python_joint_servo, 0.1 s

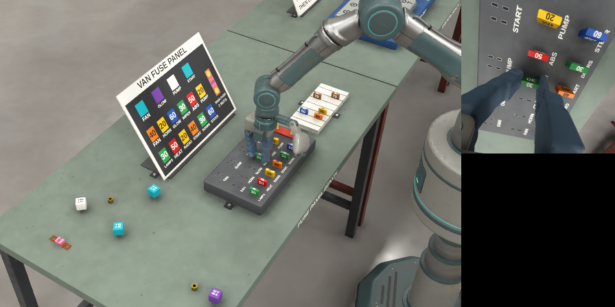R joints -10 51 89 0 40 -63, 637 102 60, 0 0 -100, -95 30 0, 27. Torso joints 239. Base. Camera 385 1492 1346, 18 -72 -67, -97 -25 0
arm.servo_j([-0.166, 0.886, 1.556, 0.000, 0.694, -1.102])
arm.gripper.move(0.027)
torso.move(0.239)
base.move(0.000, 0.000, 0.000)

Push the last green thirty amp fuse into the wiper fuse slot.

arm.servo_j([-0.167, 0.885, 1.558, 0.000, 0.694, -1.101])
arm.gripper.move(0.038)
